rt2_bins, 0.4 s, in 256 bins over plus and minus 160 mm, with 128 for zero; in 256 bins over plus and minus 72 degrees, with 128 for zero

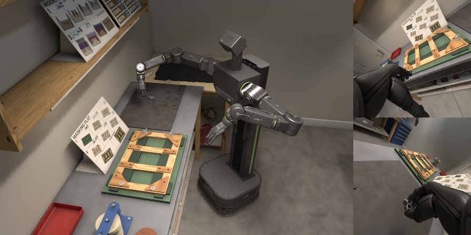R 519 -450 118, 0 0 -100, 39 92 0, 7, tips 13 29 104, 21 50 105, 5 47 105, -9 36 47, -18 35 43. L 421 330 227, 0 0 -100, -96 26 0, 81, tips 13 10 103, 18 -89 104, 3 -90 105, -11 -90 102, -24 -88 86. Base. Camera 1125 1256 1243, -36 -71 -60, -88 48 -3

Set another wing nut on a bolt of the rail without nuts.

0 127 127 128 128 128 128 255 128 128 128 128 128 128 128 128 128 128 128 128 128 128 128 127 127 129 128 128 128 0 128 128 128 128 128 128 128 128 128 128 128 128 128 128 128 132 131 129
